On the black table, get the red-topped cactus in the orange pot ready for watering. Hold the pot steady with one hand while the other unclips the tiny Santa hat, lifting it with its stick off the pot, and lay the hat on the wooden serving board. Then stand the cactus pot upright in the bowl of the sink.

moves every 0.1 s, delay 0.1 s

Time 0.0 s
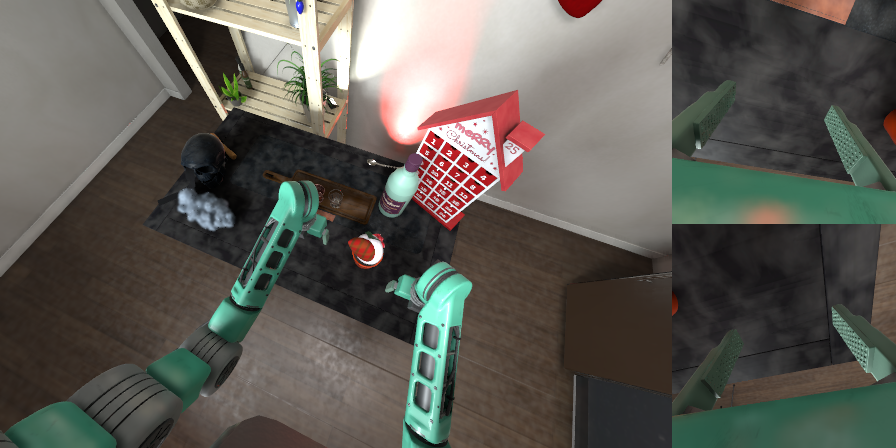C568 R552677262500600500592500462104e535628170 L478677311500600500592500462104e434633229 E523569

hold
R502499501502494497500 L499499500502504501500
R504497502504486492500 L498497501506510502500
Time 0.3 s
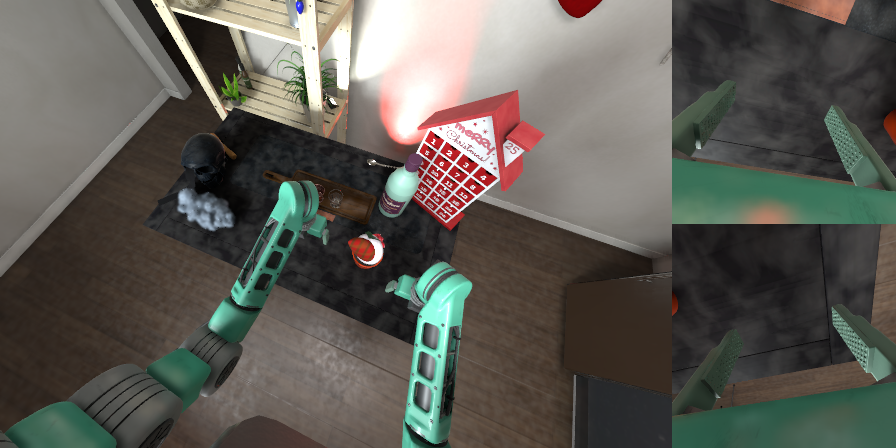C568 R553677263501600501593499464104e535628170 L478677311500600501592501460104e434633229 E523569

R506495502506475485500 L497494501510518504500
R509493504507465478500 L495492501514524507500
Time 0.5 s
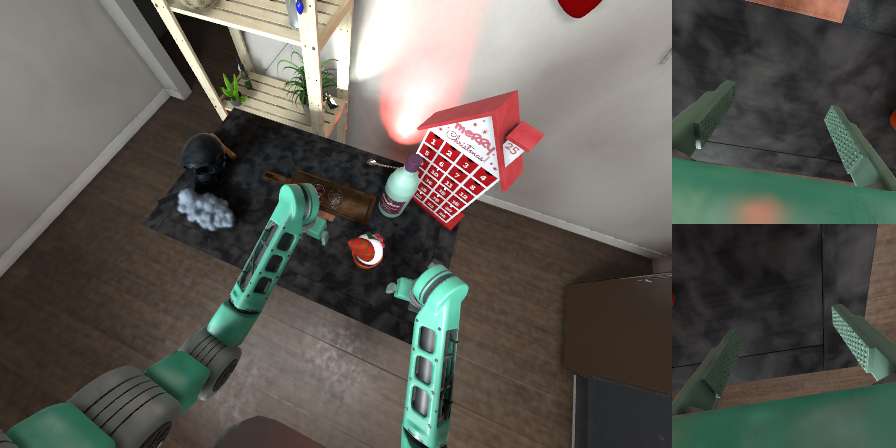C568 R554676263510599506597492479104e535628167 L478676311498600507587506450104e433633226 E523569

R511490505507457473500 L495490502516530510500
R510489506505454470500 L494489502517533512500
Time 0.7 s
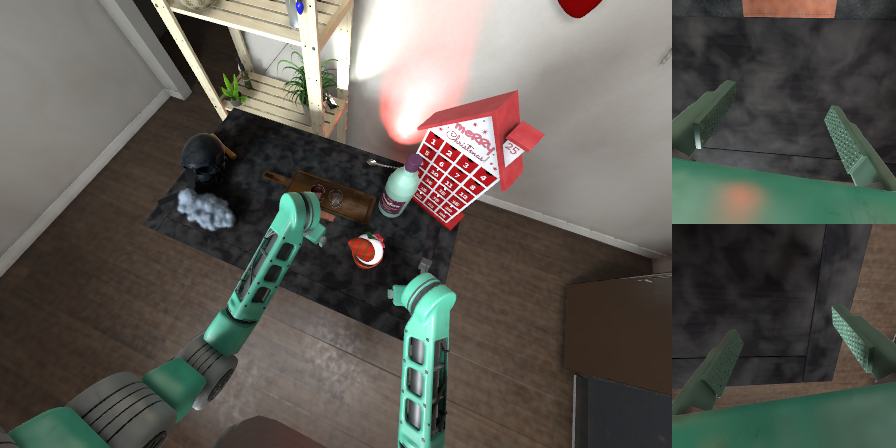C568 R556674264525595516596474507104e535628161 L477674311494598519574518435104e431634221 E523569

R509487506503452468500 L495488502517536514500
R508487506501452467500 L495487501517537516500
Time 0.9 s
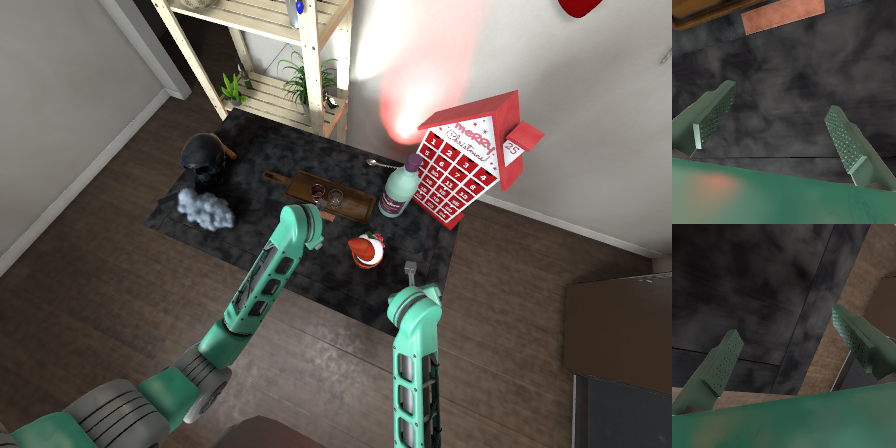C568 R558671266541585532574448544104e535627153 L475671312491593536547536419104e428634216 E523569

R507487505499453465500 L497487500516537518500
R505488505498455464500 L498487501515536520500
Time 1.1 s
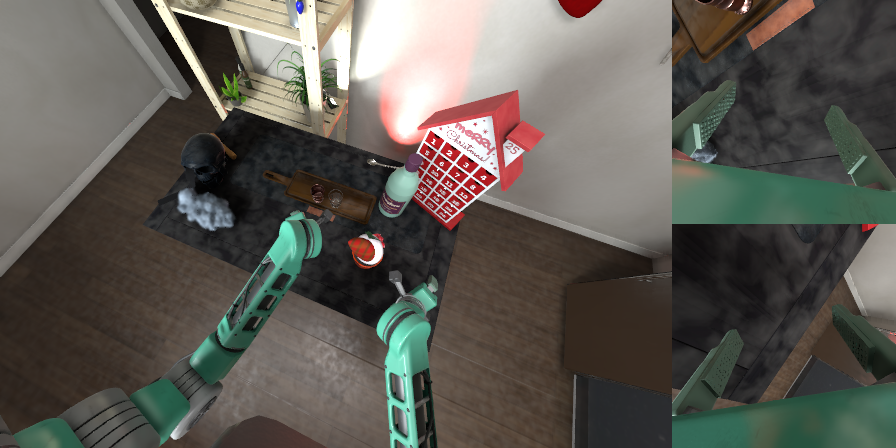C568 R560668267548575546542435563104e537626145 L475668312490587549520550415104e424634211 E523569

R504487505497456462500 L498486500515537523500
R503487503495458460500 L499486499516538525500
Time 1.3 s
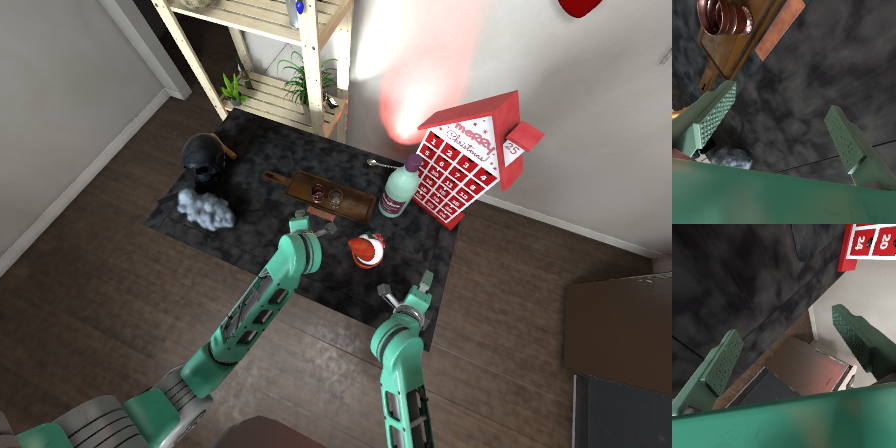C568 R560666267550566556513431571104e538624138 L474666312490581557497557418104e419634206 E523569

R503487503495459458500 L499485499516539528500
R502488502495461457500 L500486498516538530500
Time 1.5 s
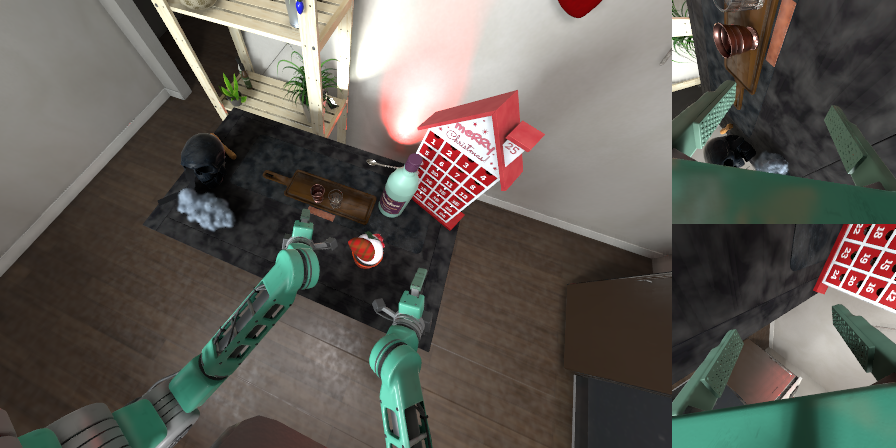C568 R561664268549554568471436571104e539621131 L474663312493573568464562430104e414633201 E523569

R501489501494463456500 L502484498517538533500
R500489500494466455500 L503485496518538536500
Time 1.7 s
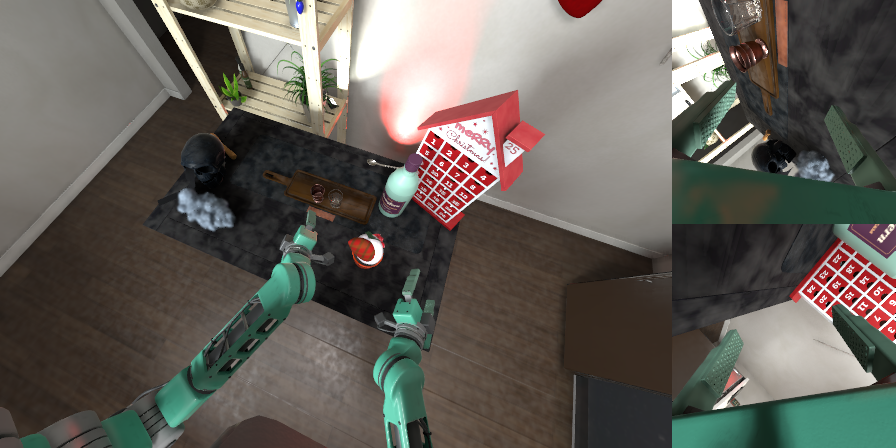C568 R561662268545543579436453561104e537618125 L475660311497563578434557451104e409631197 E523569

R501489500495468453500 L504484496520539539500
R500490499497471453500 L504485495520537539500
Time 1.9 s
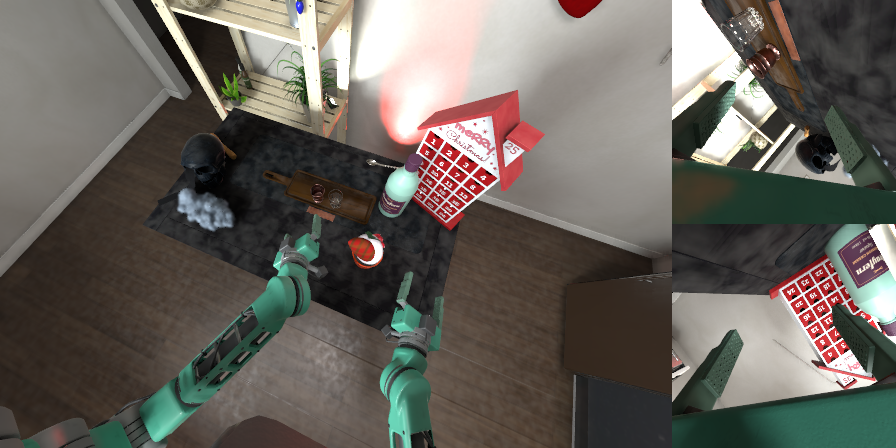C568 R561659268536530588409489541104e533615122 L476656310506549587407534487104e403628193 E523569

R499492499498477462500 L504487495517529532500
R498495500499486476500 L503492497511518521500
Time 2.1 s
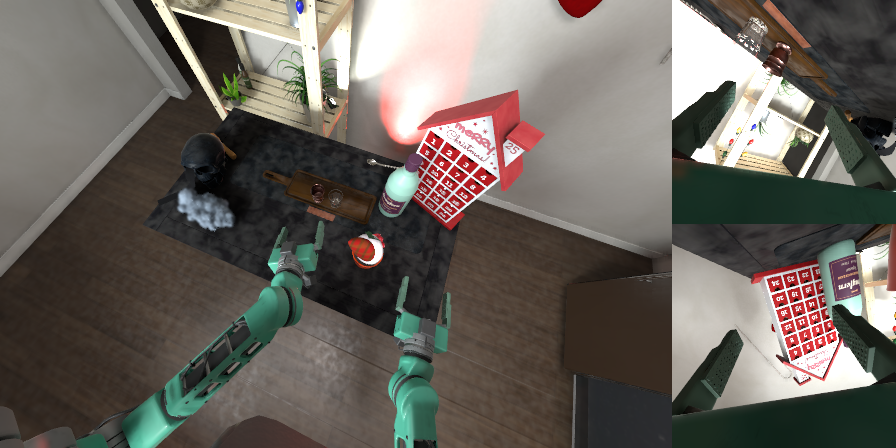C568 R561658268530524592405509529104e527615120 L476654309512543589402517505104e399626189 E523569

R500496501500493486500 L502495499507509512500
R500498501500495490500 L502497499505506508500
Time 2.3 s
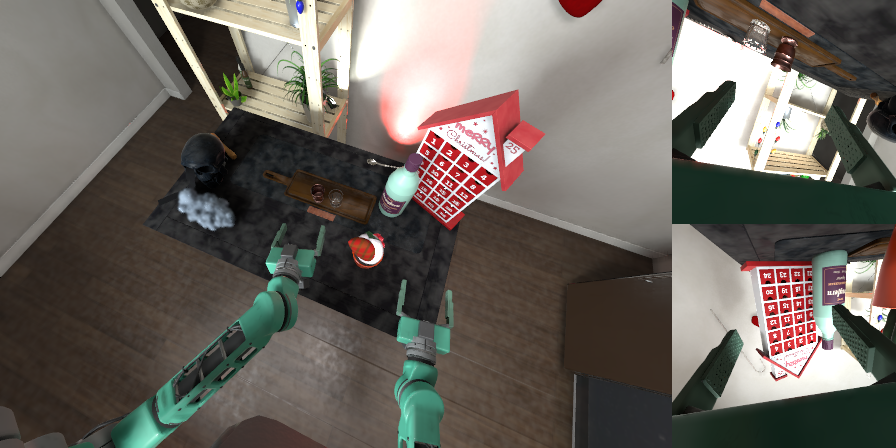C568 R561657268528521594405519524104e525616120 L477653309515540591401508513104e397625188 E523569

R500498500500495491500 L502497498504506508500
R500499500499495491500 L501497498504507508500
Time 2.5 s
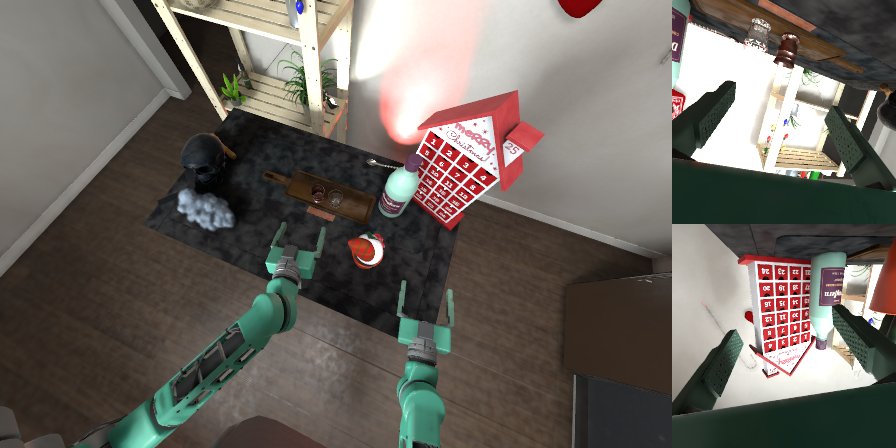C568 R561657267525519595406527519104e523617120 L477652308517537591402500518104e397624187 E523569

R500497501500495490500 L501497499505507508500
R500497500501496490500 L501497498505507508500
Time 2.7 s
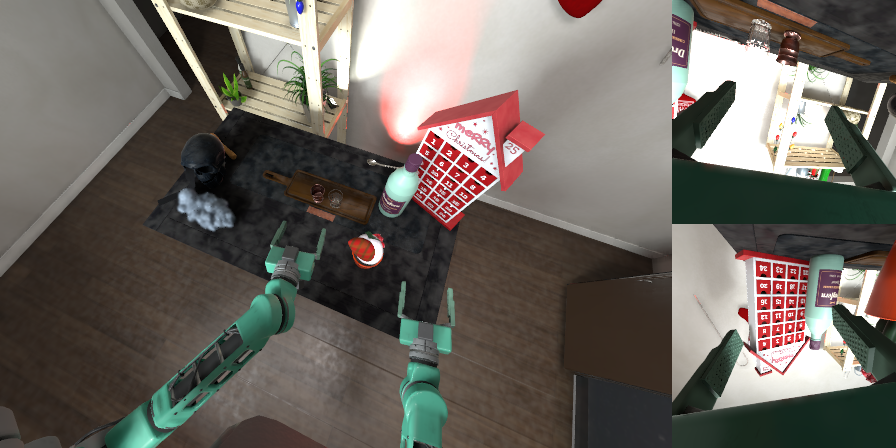C568 R561657268523519595407532516104e521617120 L477652308519536591403495522104e396624186 E523569

R500497500501496490500e493502502 L502497498505506509500e497498496
R500499499501495489500 L502496498505507510500
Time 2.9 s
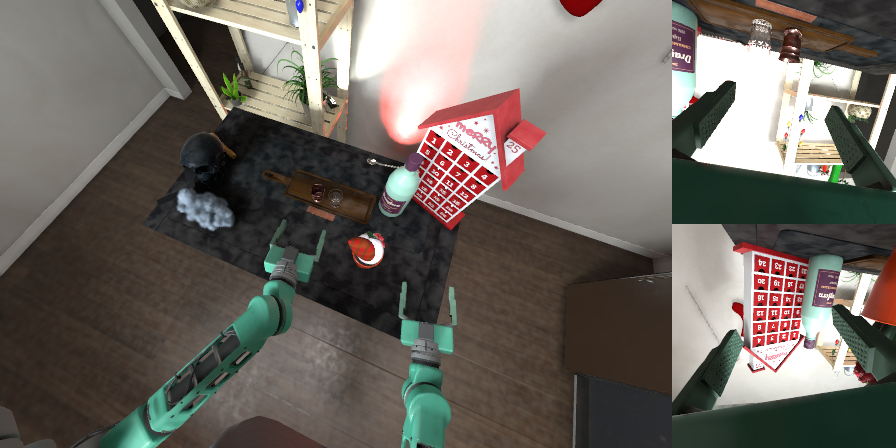C568 R561655268522517596409539514104e520617120 L478649308521534592404488526104e395623185 E523569

R499495500500490478500 L504492496511514519500
R498497500500483463500 L506490493519522532500
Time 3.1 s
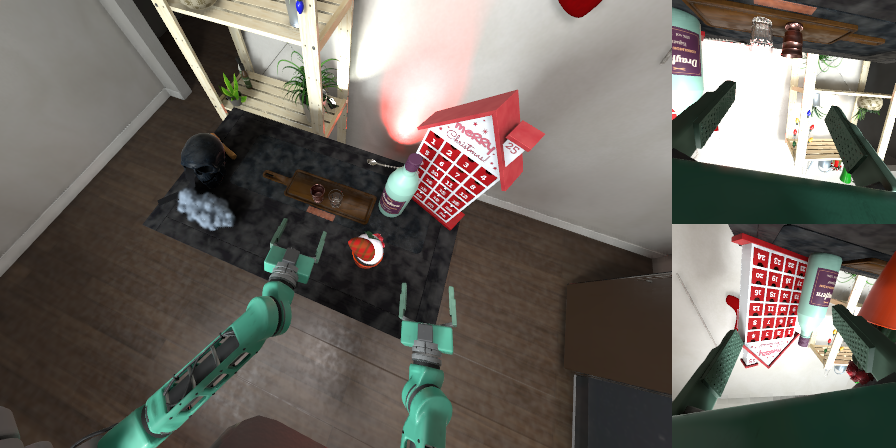C568 R560655268516513598417556506104e517618121 L479649307527529592412469536104e395622183 E523569

R496493501501479453500 L508485489526527541500
R495494501503478450500 L510484488529527543500
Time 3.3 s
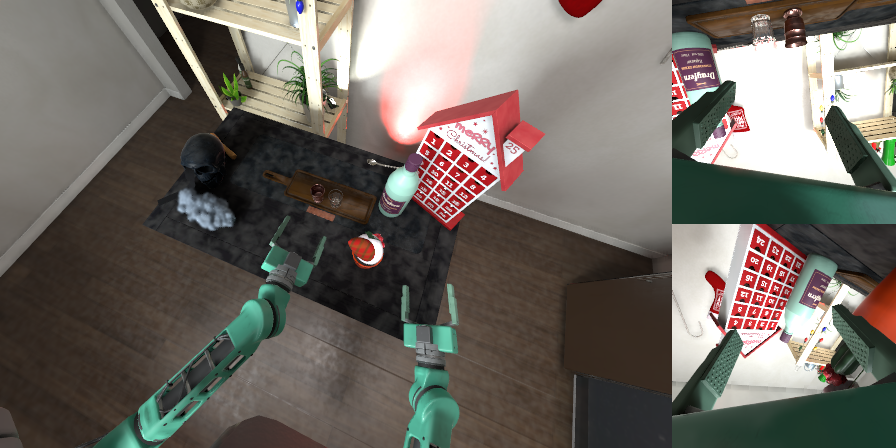C568 R560653268505508600441581496104e511619126 L480646304537521590434438542104e393619179 E523569

R494494503504478451500 L510486487529525541500
R493495504504479455500 L510487487528522537500
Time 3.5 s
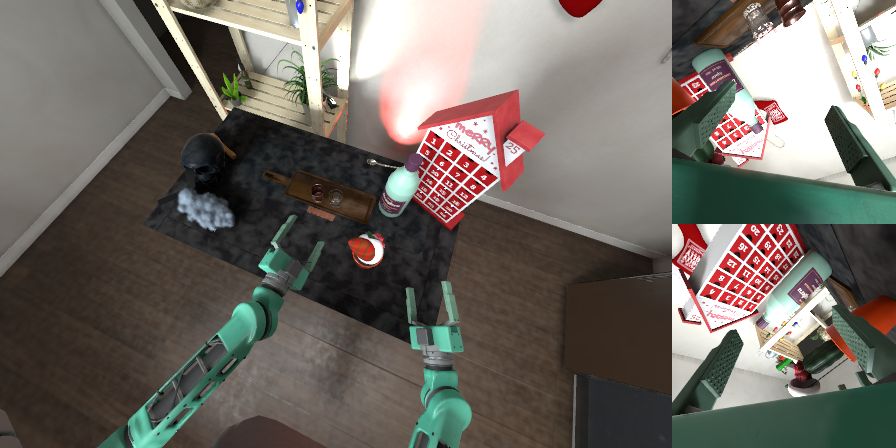C568 R559653268495506600464593493104e508621132 L482644302544517588454420538104e394617175 E523569

R492496505505478456500 L509487487528520534500
R490497506506477458500 L510487487528518532500
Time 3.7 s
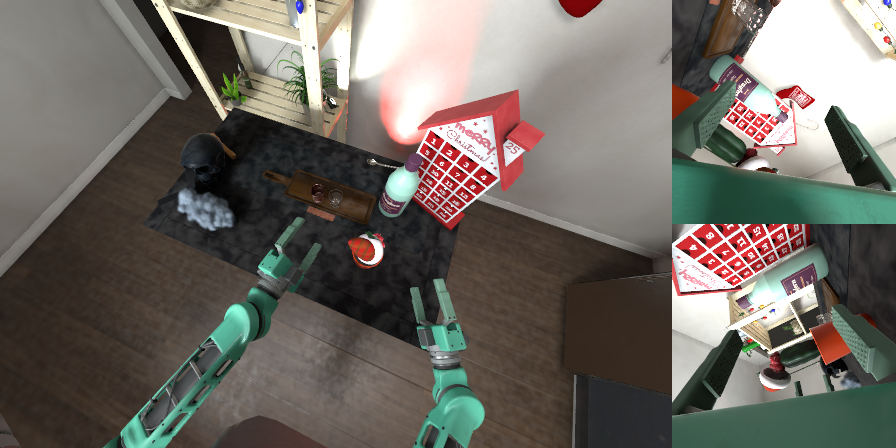C568 R557652269479507597504600494104e508624138 L484641299555511583487403521104e395615171 E523569

R489497506507475458500e508511517 L510487486528518532500e513490486
R486496508509472457500e523516528 L511487485530518532500
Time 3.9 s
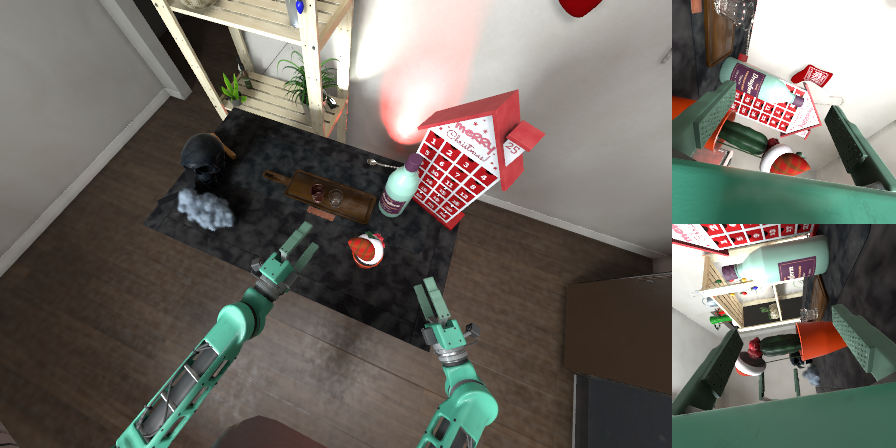C568 R555651270469509595526597499104e511627143 L486639297561509579506400507104e397614168 E523569

R484498509510469455500 L511487483533519533500
R483499511512466455500 L513486482535519533500
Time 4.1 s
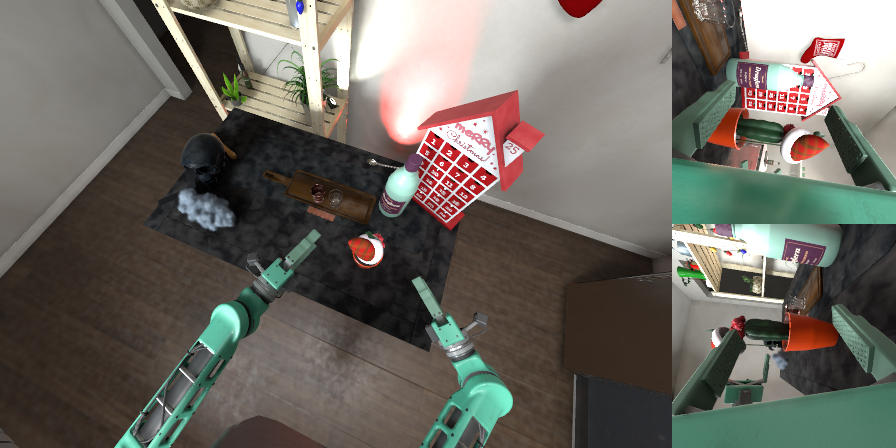C568 R552651272453515587553583514104e516631149 L488636293569507572528406482104e401613166 E523569

R480499511513464455500 L513485480536519532500
R480501513513462458500 L513487479537520531500
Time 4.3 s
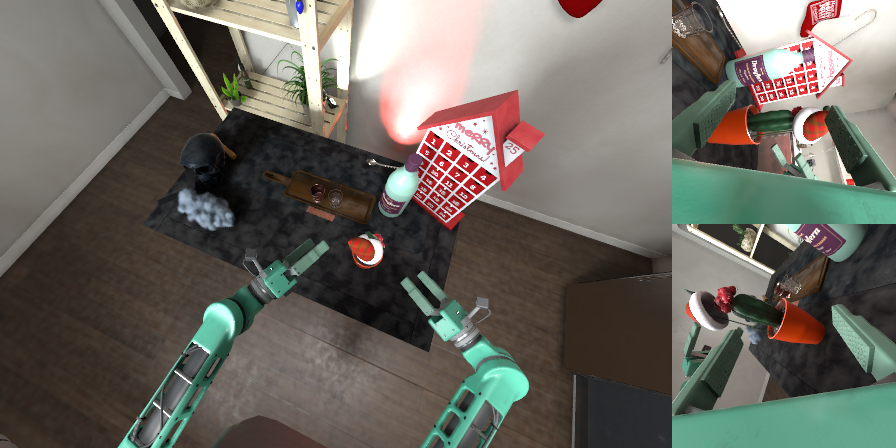C568 R548651274439525575570561537104e524633156 L490633289577507564544422455104e404613164 E523569

R481501514514461459500 L513487478539521530500
R483500517514462464500 L512487479539521528500
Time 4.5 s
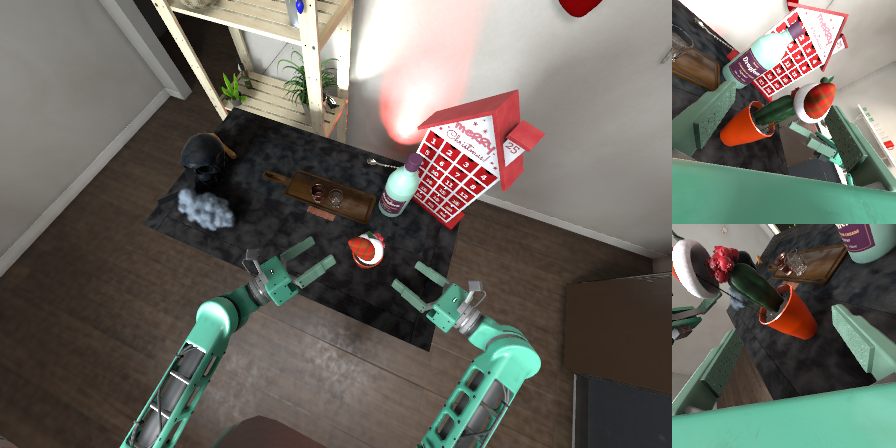C568 R544651277430537560571535561104e532635164 L493631285584508554550448431104e407613163 E523569

R484500517513465468500 L511488479537520525500
R488501515510472476500 L509491483529516519500
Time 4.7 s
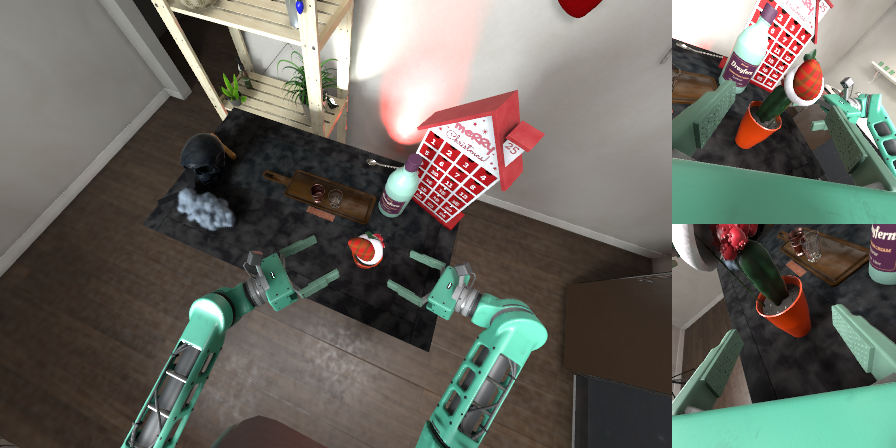C568 R541651281426549546559513580104e538635173 L495628281589511545546478414104e409614163 E523569

R492500511507481484500 L506493487520512513500
R496501505503490492500 L503496493511507507500
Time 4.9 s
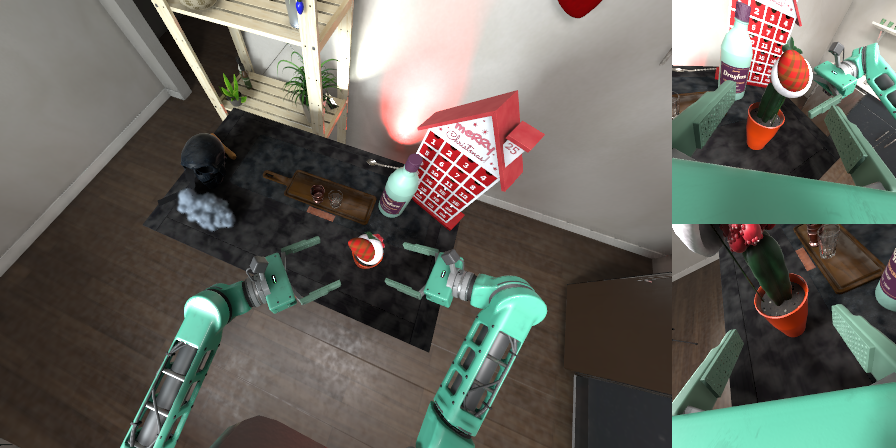C568 R539651283426556538547501588104e541634178 L496627278591513539540496408104e410614163 E523569

hold
hold
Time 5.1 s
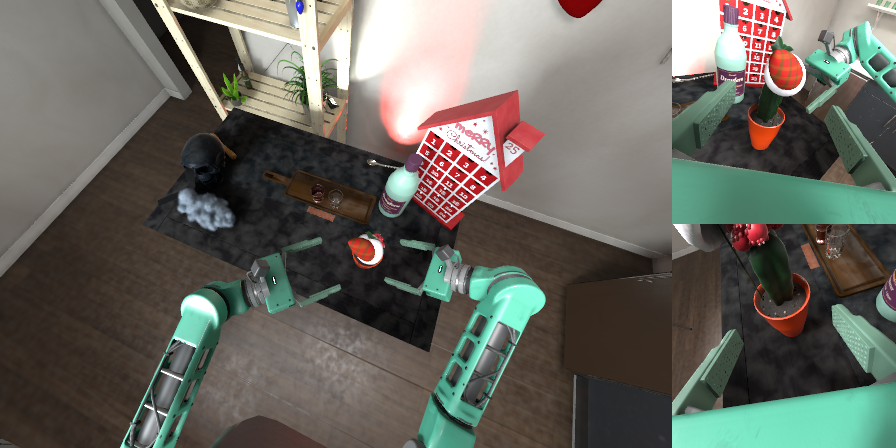C568 R539651284427558536544499590104e541634180 L497627277592514537537501407104e411615163 E523569

hold
hold
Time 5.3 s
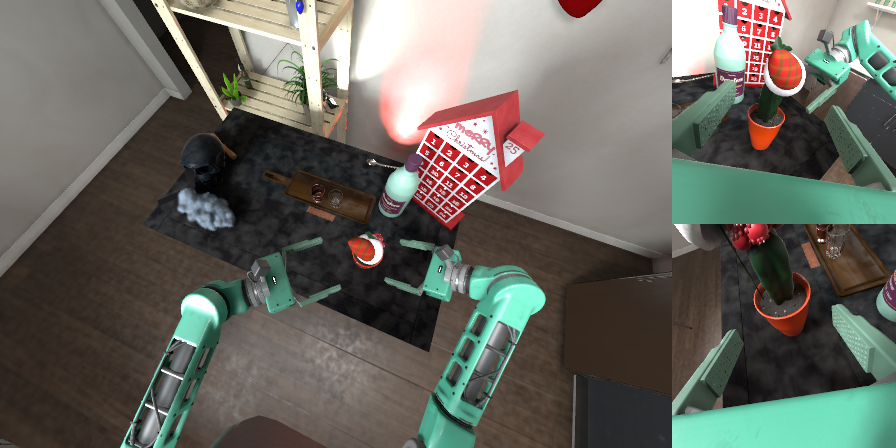C568 R539651284427557536544500590104e541634180 L497627277592514537537500407104e411615163 E523569

R493505503 L509501503499500500486
R485511507 L519502506
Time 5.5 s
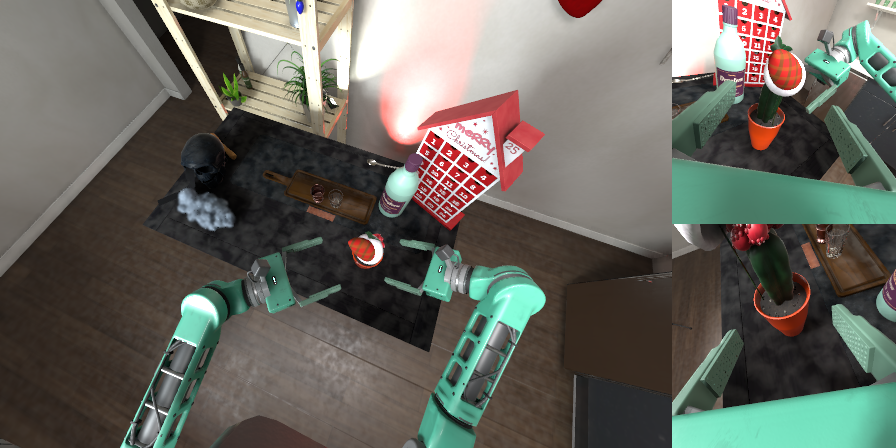C568 R538651284427557536544500590104e541634180 L498627278592514537537500407104e410615165 E523569

R479517510 L528502510
R477518511 L532503512
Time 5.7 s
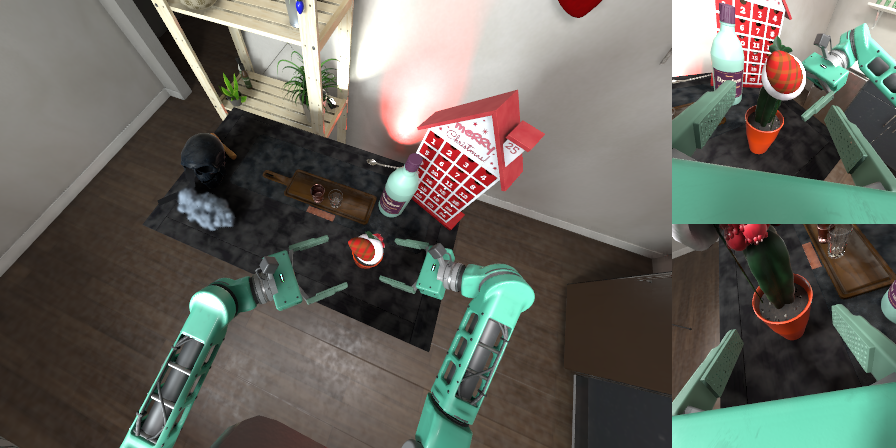C568 R533656287426557536544500590104e540634179 L505627280592514537537500407095e407618170 E523569

R477518511 L531503512
R479516510 L527503510
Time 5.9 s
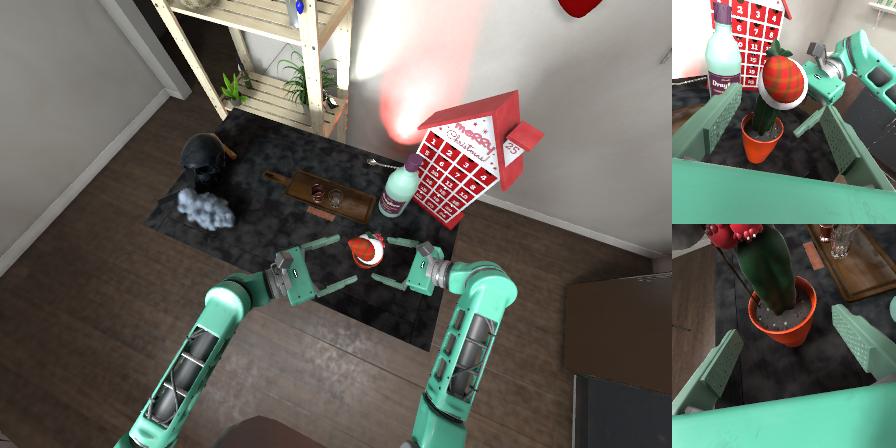C568 R529659288426557536544500590104e539634179 L510628282592514537537500407090e405621177 E523569

R481515509 L525504509
R482515509 L524504509
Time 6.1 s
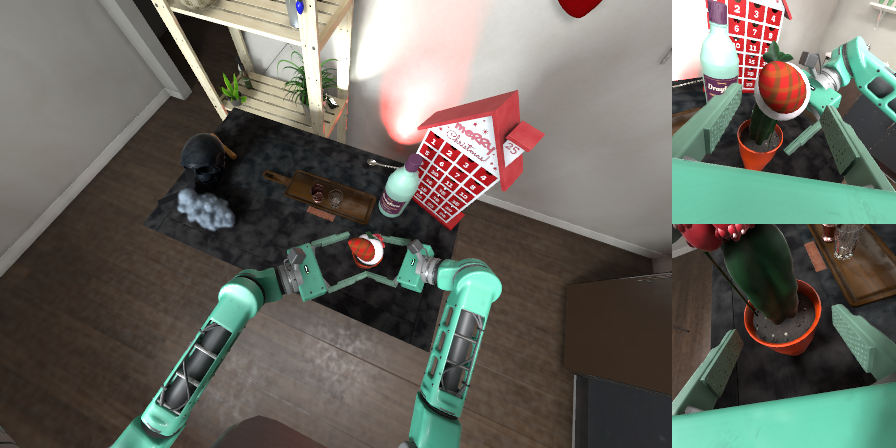C568 R525662290426557536544500590104e539634179 L515629284592514537537500407090e405624182 E523569

R483513509 L522503509
R486511507 L518503508
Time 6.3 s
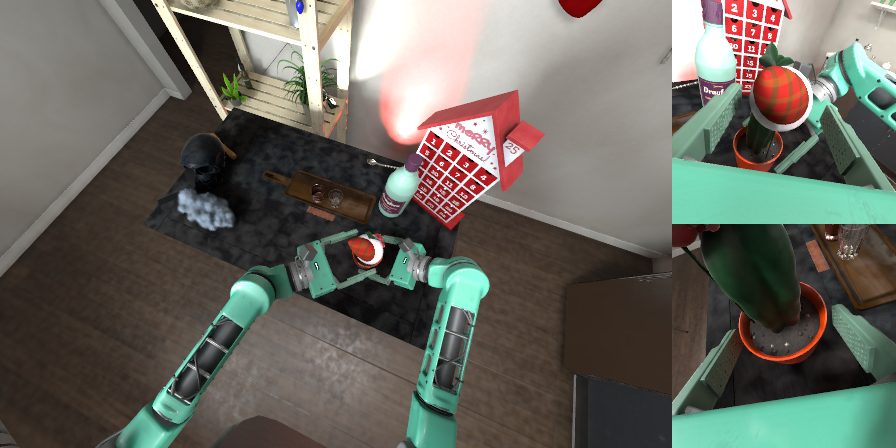C568 R522665292426557536544500590104e539634180 L520629286592514537537500407090e406626186 E523569

R492506504 L511502504
hold
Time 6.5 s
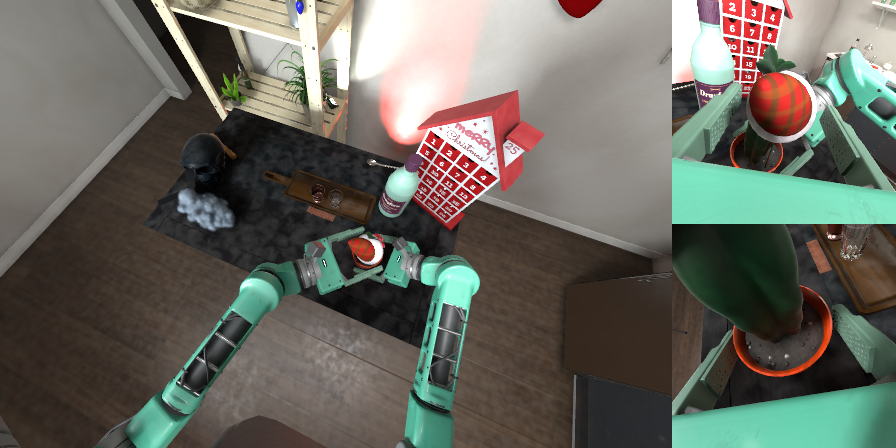C568 R520666293426557536544500590104e539634180 L523630287592514537537500407090e407627189 E523569

hold
hold
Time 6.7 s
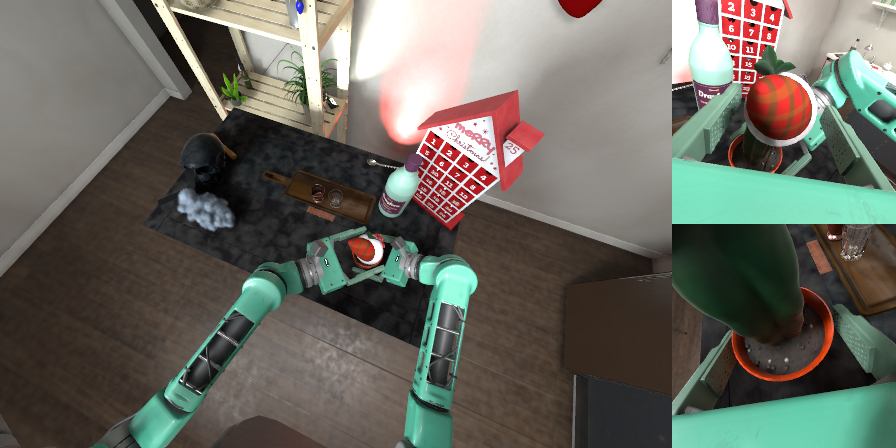C568 R519666293426557536544500590104e539634180 L523630287592514537537500407090e407627189 E523569

hold
L499501501
R500500500499500501480 L499502501
hold
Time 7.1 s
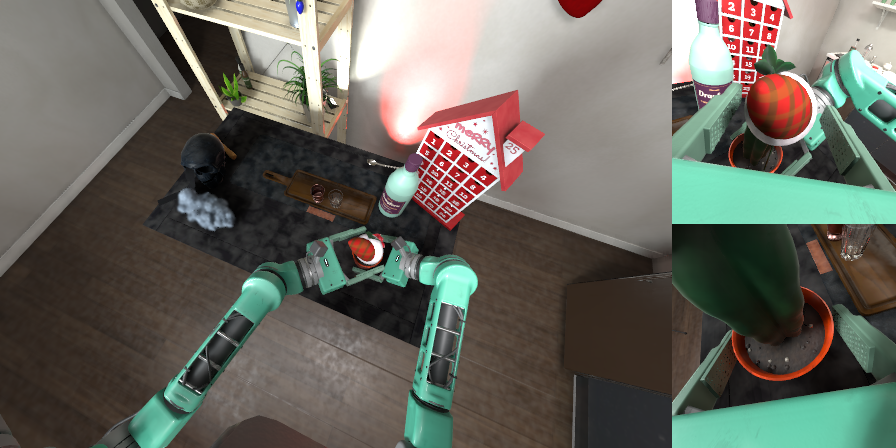C568 R519666293426557536544500590104e539634180 L522630287592514537537500407090e407627189 E523569

R500500500500500500500
hold
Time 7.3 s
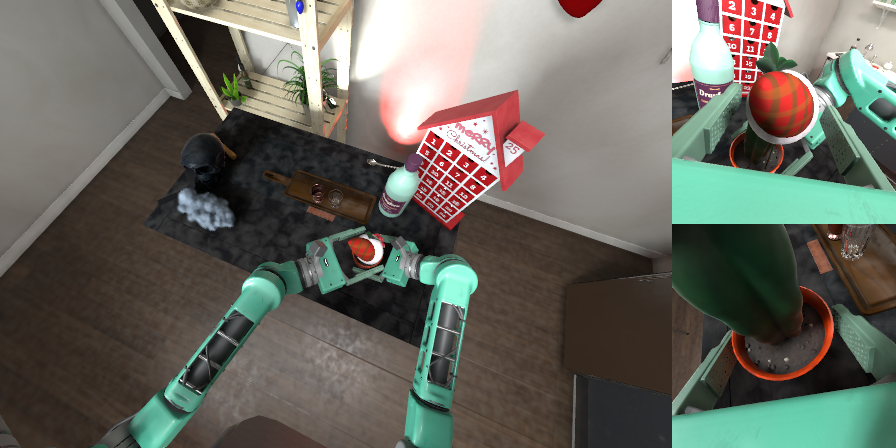C568 R520666293426557536544501590096e539634180 L522630287592514537537500407090e407627189 E523569

hold
hold
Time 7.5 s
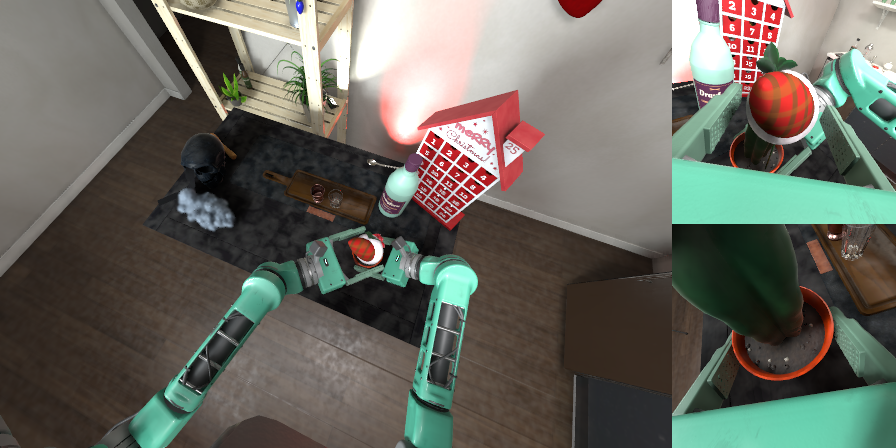C568 R519666293426557536544500590087e539634180 L522630287592514537537500407090e407627189 E523569

L500500500500500500477
hold
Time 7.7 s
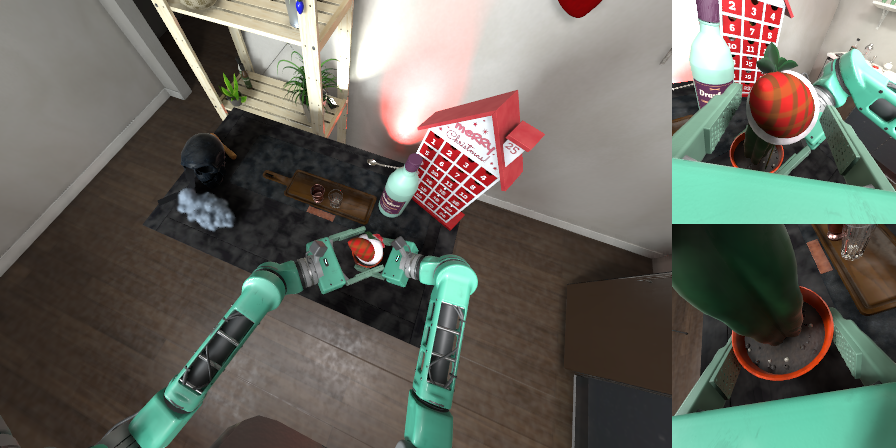C568 R519666293426557536544500590087e539634180 L522630287592514537537500407090e407627189 E523569

hold
hold
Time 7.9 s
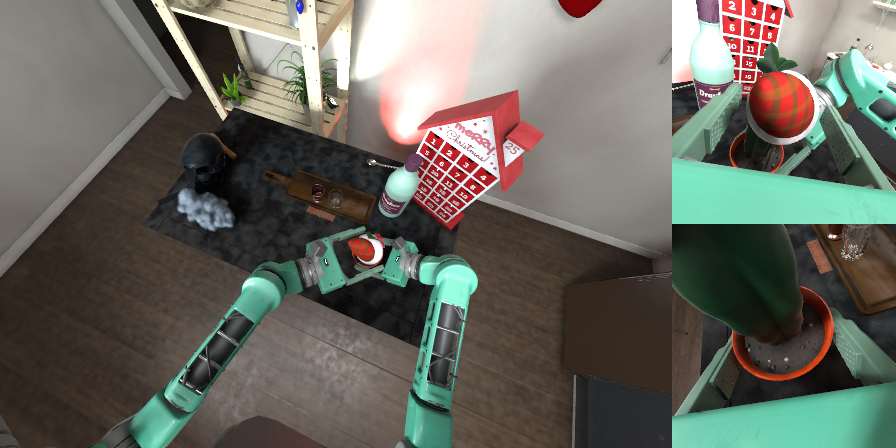C568 R519666293426557536544500590087e539634180 L522630287592514537537500407085e407627189 E523569

hold
hold
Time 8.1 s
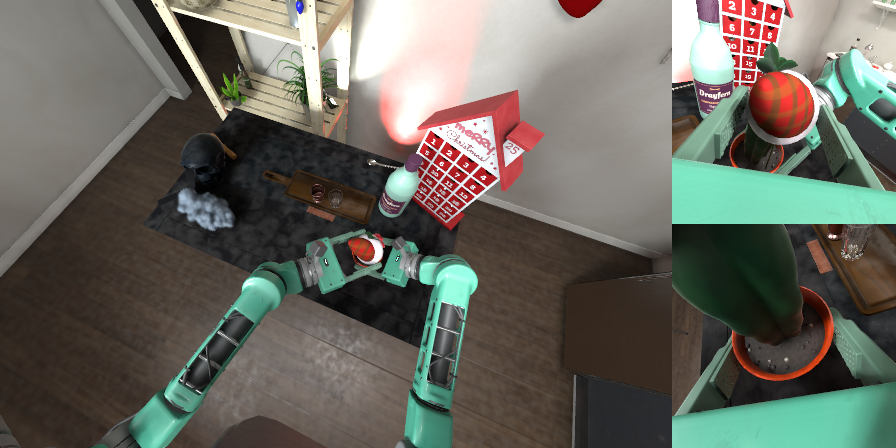C568 R519666293426557536544500590087e539634180 L522630287592514537537500407072e407627189 E523569

hold
hold
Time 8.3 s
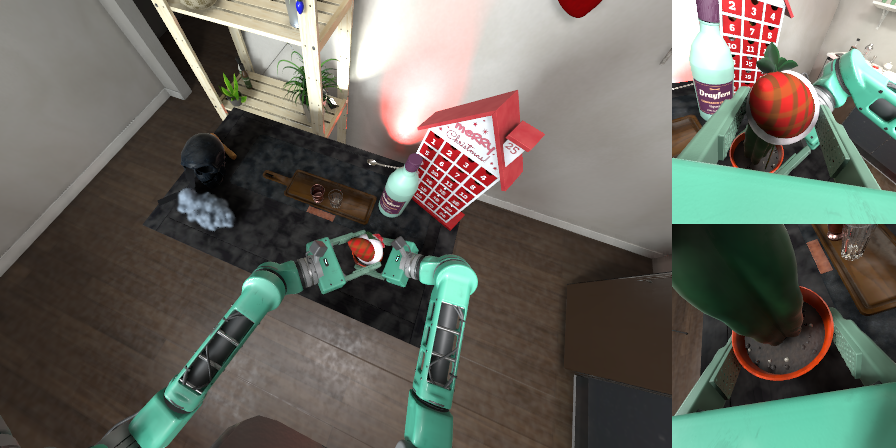C568 R519666293426557536544500590087e539634180 L522630287592514537537500407072e407627189 E523569

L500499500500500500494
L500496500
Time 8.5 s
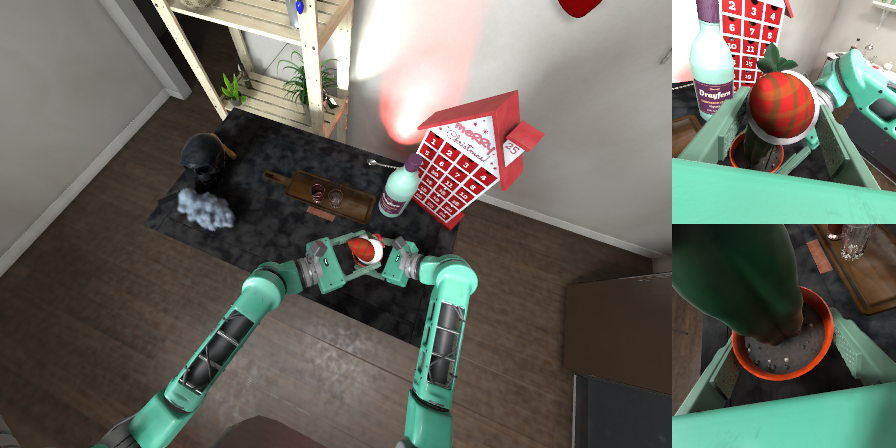C568 R519666293426557536544500590087e539634180 L522630287592514537537500407072e407627189 E523569

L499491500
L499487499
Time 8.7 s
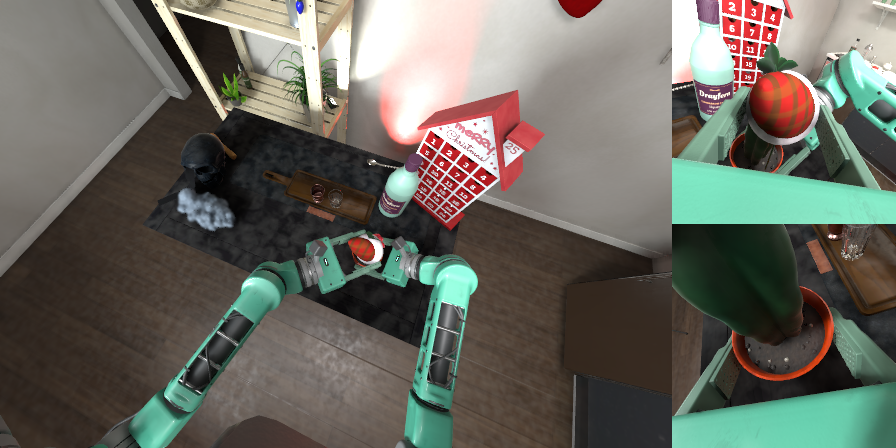C568 R519666293426557536544500590087e539634180 L522629287592514537537500407072e407627189 E523569

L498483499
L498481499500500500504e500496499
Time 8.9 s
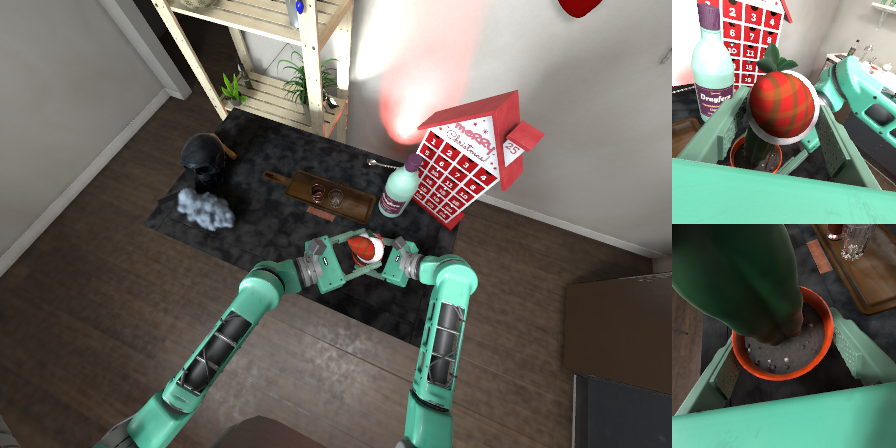C568 R519666293426557536544500590087e539634180 L522625287592514537537500407073e407627188 E523569

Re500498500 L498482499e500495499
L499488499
